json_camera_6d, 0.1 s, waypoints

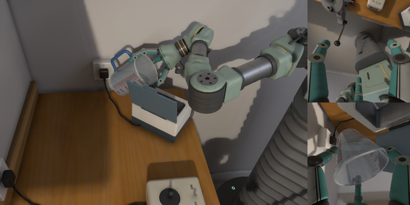R -45 -111 953, -86 47 19, -3 33 -94, 108, tips 0 -62 147, 55 29 146, -54 29 147. L 412 -2 455, -7 72 69, -80 -45 40, 142, tips 0 82 147, 71 -41 147, -71 -41 147. Camera 786, 7 -72 -69
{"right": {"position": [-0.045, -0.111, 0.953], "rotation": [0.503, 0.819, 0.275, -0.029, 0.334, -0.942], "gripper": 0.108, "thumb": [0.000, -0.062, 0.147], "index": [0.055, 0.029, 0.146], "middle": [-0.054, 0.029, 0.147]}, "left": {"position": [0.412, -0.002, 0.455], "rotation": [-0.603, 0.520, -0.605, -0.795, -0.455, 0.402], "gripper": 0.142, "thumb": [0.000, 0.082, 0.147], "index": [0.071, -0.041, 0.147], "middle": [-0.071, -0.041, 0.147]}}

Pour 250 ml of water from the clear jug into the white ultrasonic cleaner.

{"right": {"position": [-0.041, -0.109, 0.954], "rotation": [0.502, 0.816, 0.286, -0.020, 0.342, -0.939], "gripper": 0.093, "thumb": [0.000, -0.037, 0.146], "index": [0.012, 0.012, 0.139], "middle": [-0.012, 0.012, 0.139]}, "left": {"position": [0.412, -0.002, 0.455], "rotation": [-0.603, 0.520, -0.605, -0.795, -0.456, 0.401], "gripper": 0.142, "thumb": [0.000, 0.082, 0.147], "index": [0.071, -0.041, 0.147], "middle": [-0.071, -0.041, 0.147]}}
